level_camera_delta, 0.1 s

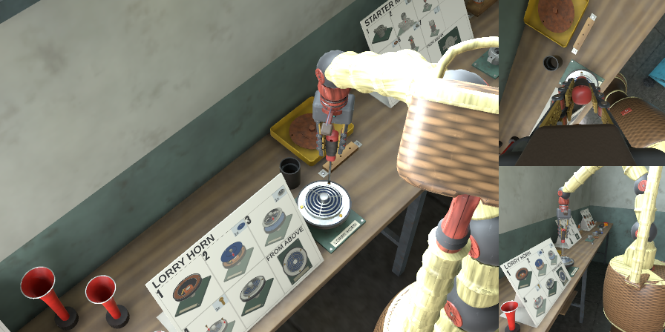R 114 1302 971, 0 100 0, 97 0 -23, 30. Base. Camera 1552, -6 82 58, 100 7 0

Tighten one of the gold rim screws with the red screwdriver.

R499501499500554500470 B500500500
